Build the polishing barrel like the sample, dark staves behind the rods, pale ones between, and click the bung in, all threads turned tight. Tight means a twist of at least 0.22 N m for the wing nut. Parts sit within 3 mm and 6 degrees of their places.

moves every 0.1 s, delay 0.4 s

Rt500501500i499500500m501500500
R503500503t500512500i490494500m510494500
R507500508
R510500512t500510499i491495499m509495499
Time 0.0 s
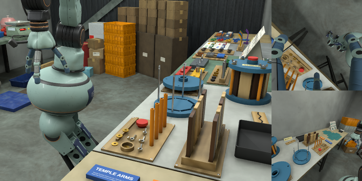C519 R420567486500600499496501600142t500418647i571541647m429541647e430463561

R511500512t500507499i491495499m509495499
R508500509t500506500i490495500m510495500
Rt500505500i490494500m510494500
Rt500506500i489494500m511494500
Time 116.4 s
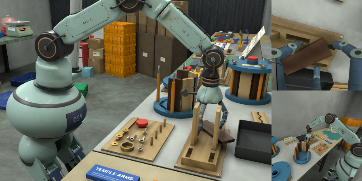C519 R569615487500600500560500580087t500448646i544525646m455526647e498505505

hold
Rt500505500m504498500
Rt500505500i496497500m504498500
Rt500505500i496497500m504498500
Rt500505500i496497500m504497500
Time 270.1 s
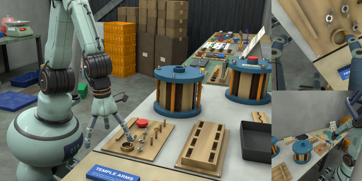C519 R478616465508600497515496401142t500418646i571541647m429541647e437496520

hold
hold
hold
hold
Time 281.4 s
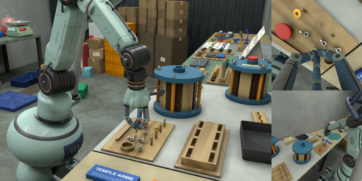C519 R506611476500599511477511403000t500495645i507504646m494503646e448500512

R518501533502499509500
R518501533501500509500
R517501533501500509500i489498494
R516501531502500509500
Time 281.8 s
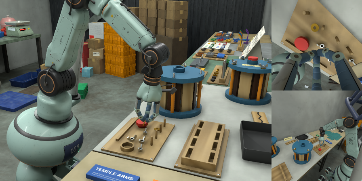C519 R512611489488598513476510403000t500495645i507504645m494503646e453502512

R515501528502500508500
R512503522502500506500t500504499i494497497m508495495
R508506516501500504500t500504498i494496497m509494494
R505510509
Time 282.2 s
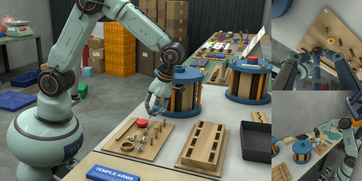C519 R520611505472595514475507403000t500495645i506503645m494503646e465508514

R503513505500500501500t500505497i493496496
R501514501
R500513500
R500510500t500503498i496498498m506496496
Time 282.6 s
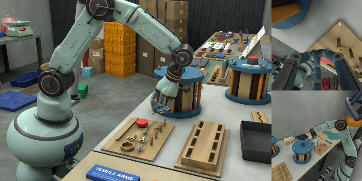C519 R524613512466593515475507403000t500494646i506504645m495504646e471511515

R500507500t500501500i499499500m503497498
R500504500t500501499i499499499
R499502500
R499501500m503498498
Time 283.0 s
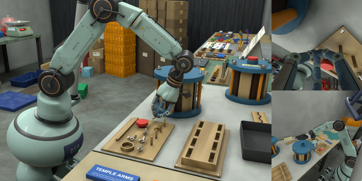C519 R524619513465592516475507403000t500493646i506504645m494504646e474514515

hold
hold
Rt500502501i498499501m502498500
R500498500500500499500
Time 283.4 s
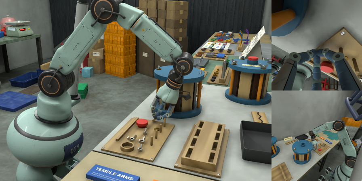C519 R524620513465593516475507403000t500492646i507504645m494504647e475514515

R500494500499500496500t500504501i497499501m503498500
R499490500497501493500t500502499i498499499m504498498
R499488500494505492500t500505498i494497497m508495496
R498491500494507494500t500505497
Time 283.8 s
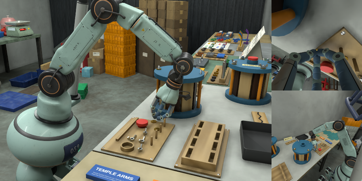C519 R524620513466593516475507403000t500492647i508504647m493504648e474514515

hold
hold
R499498500496512498500
R497496500492525496500i494496497
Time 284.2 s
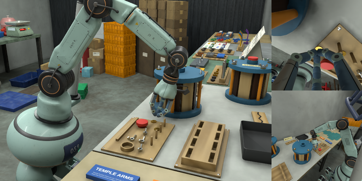C519 R524616512475596511471504404000t500493647i507504647m494504648e469510516

R495496499491529495500
R495497499491530495500
R496497499492530494500m506496496
R496497499493530494500t500504498
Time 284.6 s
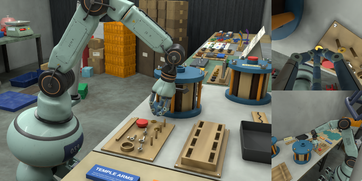C519 R524615512480597509457500410000t500493647i507504647m494504648e465507517

R496497499495530494500i495497497
R496497499496528494500
R497498499497521495500
R498499500498514497500
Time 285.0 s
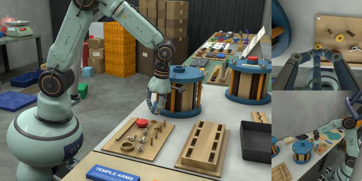C519 R522614512492600503419496442000t500493647i507504647m494504648e456502518

R500500500499507499500
Rm506497496
hold
hold
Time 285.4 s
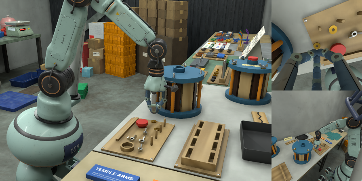C519 R521613511500600501405500469000t500493647i507504647m494504648e451500519

Rt500500499i498499499m503499498
Rt500483505i515509505m485508505
Rt500456507i532519507m467519507
Rt500441503i556532501m443533501
Rt500450497i545526498
Rt500466493i530517495m470517495
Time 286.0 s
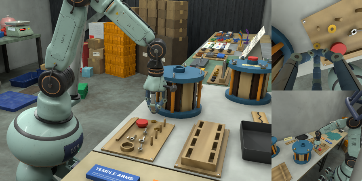C519 R521613511500600500404500473000t500493647i507504647m494504647e451500519

Ri517510494m483510494
Rt500490496
Rt500496498m495502497
Rt500504500i497498499m503498499
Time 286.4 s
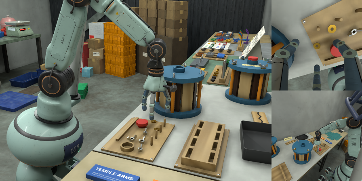C519 R521613511500600500404500473111t500436652i554531653m446532653e451500519

R499504500t500515500i490494499m510494499
R499508500
R500509500t500509499i491495499m509495499
R500508500t500505500i490494500m509494500
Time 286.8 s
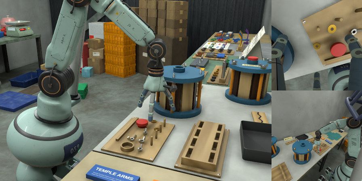C519 R521613511500600500404500473142t500418647i570541647m430541647e451500519

R500505500t500504500i489494500m510494500
Rt500505500i489494500m510494500
Rt500506500i489494500m510494500
R500500500t500507500i489494500m510494500
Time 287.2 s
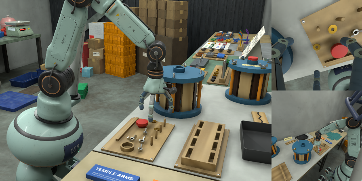C519 R521616511500600500404500473118t500433647i558533646m442534647e452501519

Rt500508500i489494497m510494499
R500501500t500509500i490494493m510494495
Rt500509500i488493487m510494491
Rt500509499i490494489m511494487e504496500
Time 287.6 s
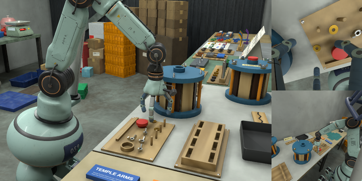C519 R521617511500600500404500473094t500440647i545526646m454526647e453501519

Rt500511494i491494493m510494490e506493500
Rt500512491i493496498m510495495e508491499
Rt500512489m503498499e509491499
R500501500t500512491m504498500e509490499
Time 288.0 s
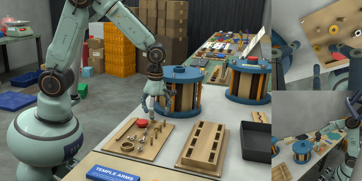C519 R521617511500600500404500473065t500451647i530517637m467519640e453500519

Rt500510495e511489499
Rt500507498e512488499
Rt500499501i496498498m503498498e513487499
Rt500503499i486492492m513492492e513487498
